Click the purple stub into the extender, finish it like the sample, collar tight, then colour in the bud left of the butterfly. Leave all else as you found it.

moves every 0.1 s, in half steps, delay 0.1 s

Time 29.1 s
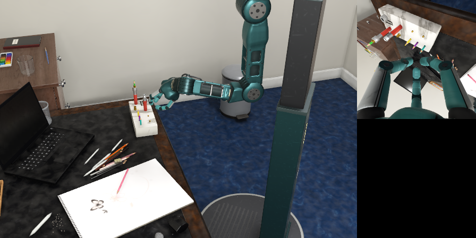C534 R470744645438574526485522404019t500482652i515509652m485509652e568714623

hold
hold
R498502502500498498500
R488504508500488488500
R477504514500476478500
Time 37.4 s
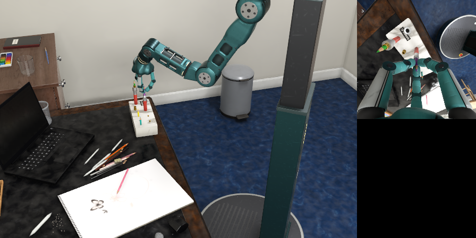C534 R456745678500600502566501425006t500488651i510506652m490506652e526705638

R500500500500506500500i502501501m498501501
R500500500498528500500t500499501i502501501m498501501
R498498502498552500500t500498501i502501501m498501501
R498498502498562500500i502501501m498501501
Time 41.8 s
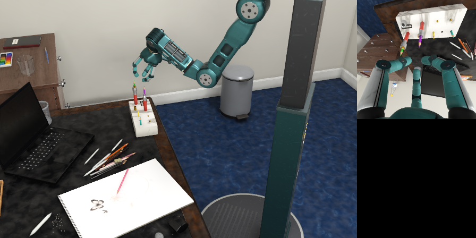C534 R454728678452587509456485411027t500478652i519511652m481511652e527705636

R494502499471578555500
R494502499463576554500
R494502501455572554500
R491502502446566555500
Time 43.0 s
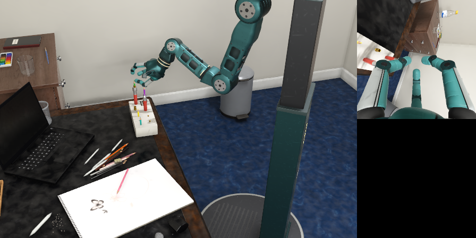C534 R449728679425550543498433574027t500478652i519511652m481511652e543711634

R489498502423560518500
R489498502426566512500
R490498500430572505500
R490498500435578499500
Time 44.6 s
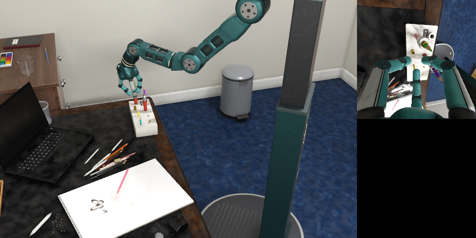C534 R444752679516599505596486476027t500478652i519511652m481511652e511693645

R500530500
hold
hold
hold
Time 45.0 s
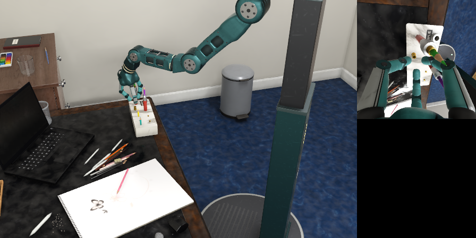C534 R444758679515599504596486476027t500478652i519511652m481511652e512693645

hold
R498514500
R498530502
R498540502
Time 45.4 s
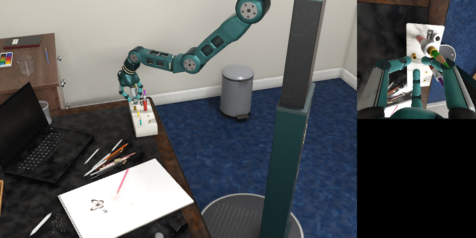C534 R443759679515599504596487476027t500478652i519511652m481511652e512693645

R500540500
R500534500
R500524500t500502500i498499500m502499500
R500514500t500502499i497498498m504498498
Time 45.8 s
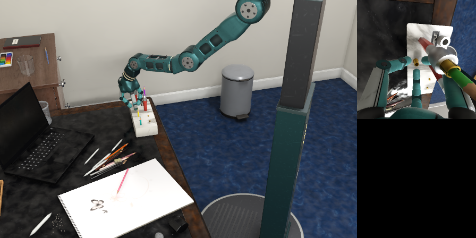C534 R443768679515599504596486476027t500478652i519511652m481511652e510691646

R500508500t500510496i487493494m513493494
Rt500501500i499500500m501500500
Rt500507497i491495496m508495496
Rt500508496i490494494m510494494
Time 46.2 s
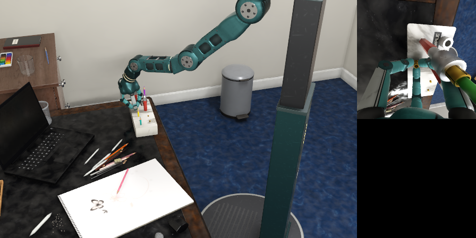C534 R443769679515599504596487476014t500484651i513507650m487507650e509691647

Rt500516492i480489487m520489487
Rt500517491i480488486m520488486
hold
R500498500
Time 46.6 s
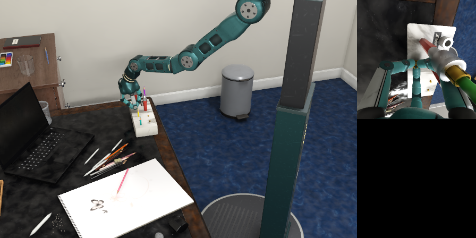C534 R443769679515599504596487477005t500488649i509505648m491505648e509691646

R500480500
R502458500
R502436500
R500420500
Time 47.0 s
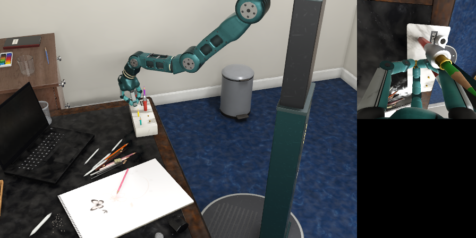C534 R443763679515599505596487477005t500488649i509505648m491505648e511692646

R500410500
R500406500
R502414498
R509430498500500500500
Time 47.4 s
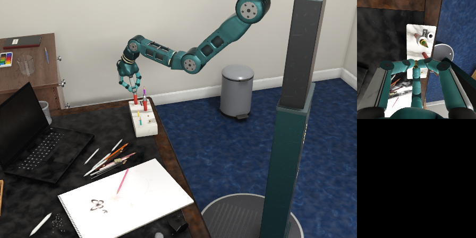C534 R443744679514599505596487477005t500488649i509505648m491505648e512694645

R527452497497500506500
R548472495496500509500
R556488495496500511500
R552496494496500511500
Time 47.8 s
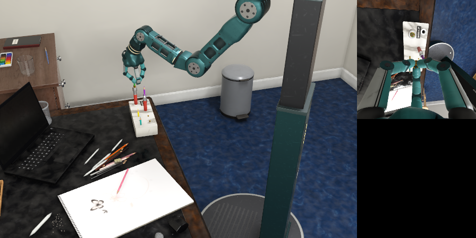C534 R450734678509600503597492477005t500488649i509505648m491505648e516697645

R531500498
hold
hold
hold
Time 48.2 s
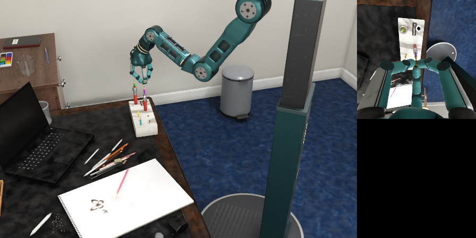C534 R456734678504600502597496477005t500488649i509505648m491505648e524702643

hold
hold
R504504499506496503500
R507510497511490506500
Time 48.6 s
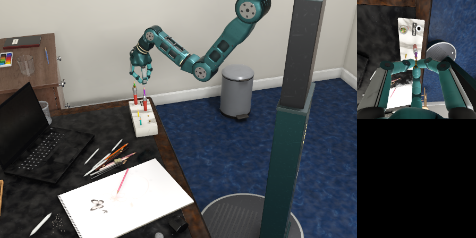C534 R456734678505600502597496477005t500488649i509505648m491505648e523702644

R505514497509488506500
R502516498504490503500
R500520500
R500526500
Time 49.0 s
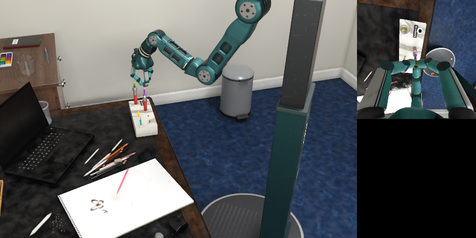C534 R457738678501600508599500484005t500488649i509505648m491505648e527704641

R500530500
R500530500
R500530500
R502528500
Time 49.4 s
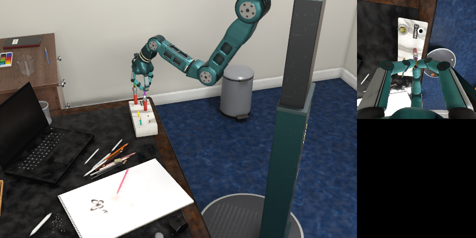C534 R456744678501600507599500484005t500488649i509505648m491505648e529705641

R502522500
R500514500
R500510500
R500506500
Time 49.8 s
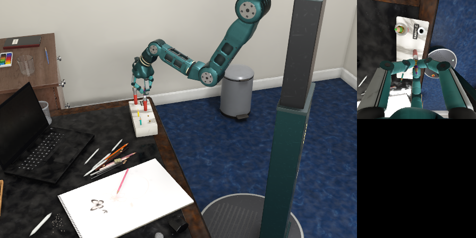C534 R457748678501600507599500484005t500488649i509505648m491505648e530706640

R500504500
R500502500
hold
hold
Rt500508495i490494494m510494494
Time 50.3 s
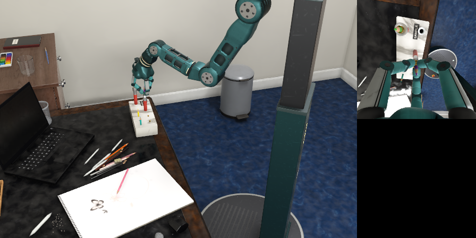C534 R457749678501600507599500484005t500488649i509505648m491505648e530706640

Rt500501500i499500500m501500500
Rt500499500i501500500m499500500
Rt500498500i501501500m499501500
Rt500498500i501501500m499501500
Rt500498500i502501500m498501500
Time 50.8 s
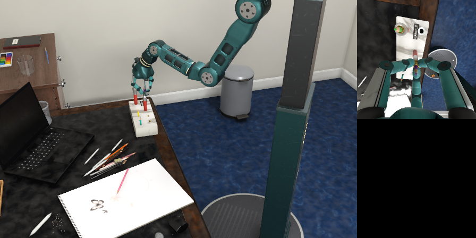C534 R457749678501600507599500484009t500486650i511506649m489506649e530706640

Rt500496500i503502500m497502500
Rt500497500i503502500m497502500
Rt500495502i506503502m494503502
Rt500495502i506504503m494504503
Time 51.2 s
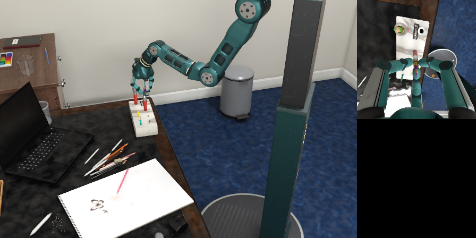C534 R457749678501600507599500484015t500482650i513508649m487508649e530706640

R500482500t500495502i506503503m494503503
R500452500i504502502m496502502
R500426502502496500500t500498501i503502501m497502501
R500412502506488503500
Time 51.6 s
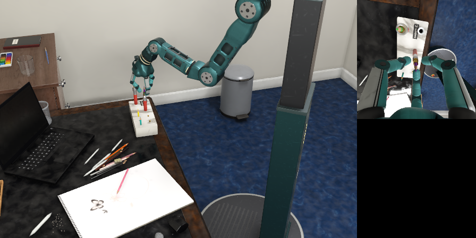C534 R457744678501600508599500485028t500477652i519511652m481511652e529705640

R500424502515466505500t500498500i502501500m498501500
R501452504529440510500t500498500
R503478507540420514500i501501500m499501500
R503494507544412517500
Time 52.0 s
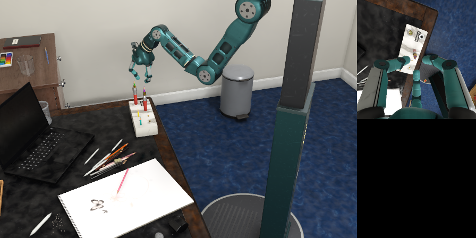C534 R456729679493598519599505510033t500475652i521512652m479512652e529705641

R502500509544410515500
R502502511547410511500
R502502513550412506500
R500502512555414499500
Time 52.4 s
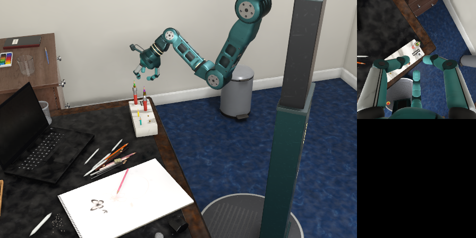C534 R456728681463586536570500571035t500474652i522513652m478513652e538709639

R500502512559416491500
R500502512562420486500
R500502512567426481500
R498500510570430475500
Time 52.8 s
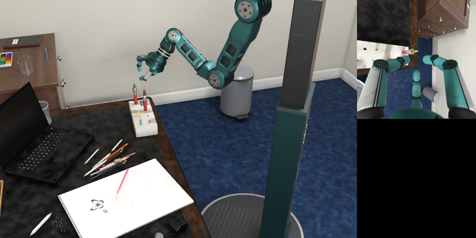C534 R456728684442571541515461591035t500474652i522513652m478513652e539709640

R498500510570432473500
R498500512569432471500
R498500512566430466500
R498498512565430462500
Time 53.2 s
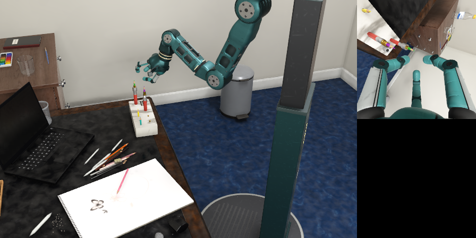C534 R456728686434562543469426560035t500474652i522513652m478513652e537709639

R498498512563432457500
R498498512560432453500
R498500512556430452500
R496498511554428452500
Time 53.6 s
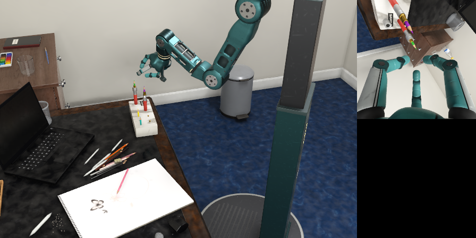C534 R455728688431563536431428495035t500474652i522513652m478513652e534708638

R498498512550424453500
R498500512543422456500
R499500514537418456500
R497498516531412457500
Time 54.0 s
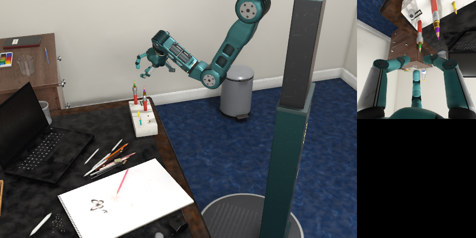C534 R455728691440576524437472428035t500474652i522513652m478513652e532707638

R497498514522410460500
R497498514516408458500
R495506513512406458500
R495522513510408457500
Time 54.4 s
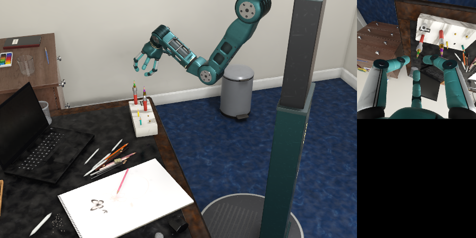C534 R454728694458591503494500400035t500474652i522513652m478513652e528704643

R498548512509422465500
R498576508507446477500
R500592502504472489500
R502592500503490496500
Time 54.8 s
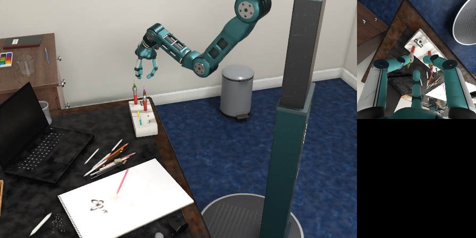C534 R454738696485598491549500413035t500474652i522513652m478513652e524700649

R502584498
R502566498
R502542498
R502520498
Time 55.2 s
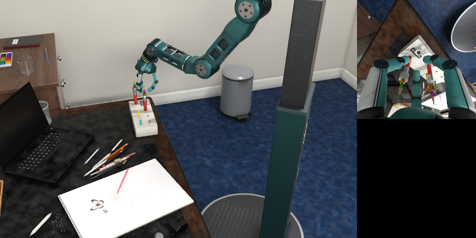C534 R454755696487599492553500415035t500474652i522513652m478513652e525701648

hold
hold
hold
hold
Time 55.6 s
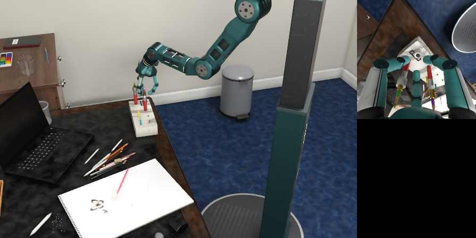C534 R455758696487599492553500415035t500474652i522513652m478513652e526702648

R500514502
R500530502
R500538502
R500538500
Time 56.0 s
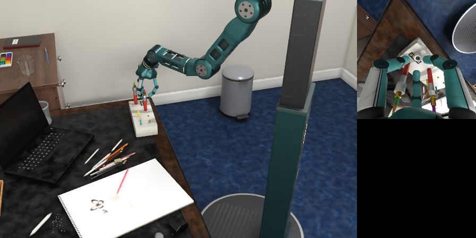C534 R454762696487599492553500415035t500474652i522513652m478513652e526701648

R502534500
R500526500t500502500i498499500m501499500
R500516500i497498499m502499499
Rt500509497i488493495m511493496
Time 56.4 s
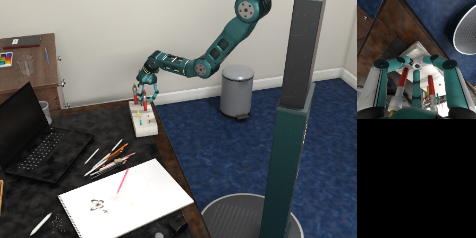C534 R454769696487599492553500415033t500475652i522512652m478513652e525701648

Rt500503500i498499500m503498500
R500502500t500505498i494497498m505497498
Rt500509496i489493494m511494494
R500500500t500519491i477487486m522487486
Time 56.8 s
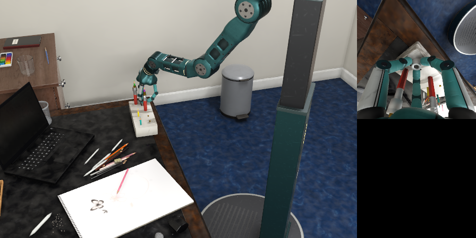C534 R455770696487599492553500415021t500481651i516509651m484509650e525701648

Rt500519490i476486484m523487485
Ri477487485
Rt500517491m521488487
hold
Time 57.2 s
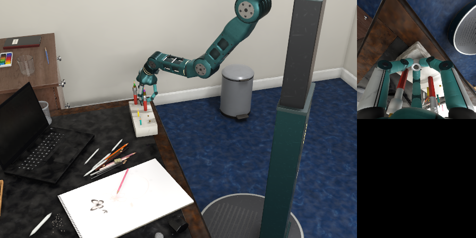C534 R454769696487599492553500415015t500483650i513508649m486508649e525701648

hold
R500496500
R500484500e500484500
R500468500e500466500
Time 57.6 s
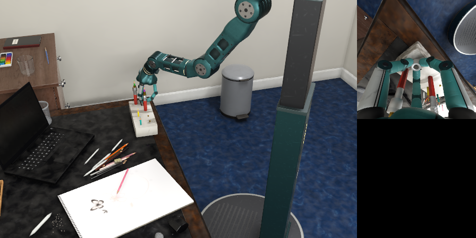C534 R455769696487599492553500415015t500483650i513508650m486508649e525701648

R500454500e500456500
R500446500e502458500
R500450500e502460500
R500456500e500460500
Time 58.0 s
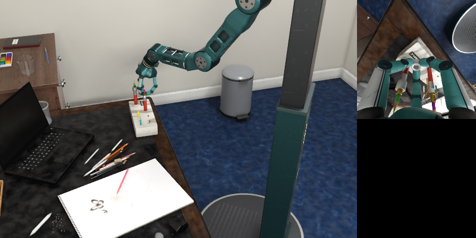C534 R454758696487599492553500415015t500483650i513508650m486508649e525693648

R500460498e500458500
R500460500e500458500
R500468500e500458502
R500482500e498466502
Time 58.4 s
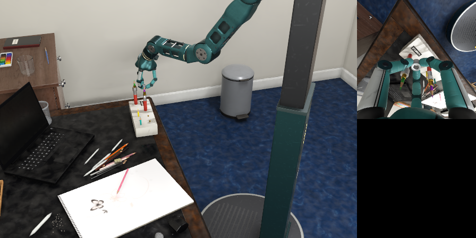C534 R454750696487599492553500415015t500483650i513508650m486508649e525684648

R500494500
hold
hold
hold
